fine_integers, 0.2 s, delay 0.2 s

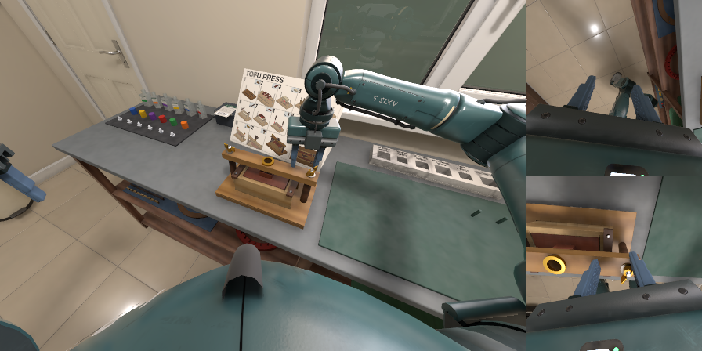R 453 -146 160, -1 0 -100, -19 -98 0, 49. L 329 429 218, -1 -1 -100, 42 -91 0, 60. Base. Camera 110 -6 477, 69 -6 -72, -8 -100 0
45254,-14583,15990,-31261,3057,147,4865,32851,42935,21784,30607,6813,-108,5957,0,0,0

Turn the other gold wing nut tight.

42533,-15902,16003,-31284,3033,148,4879,32834,42908,21807,30612,6816,-104,5957,-13,-24,-1
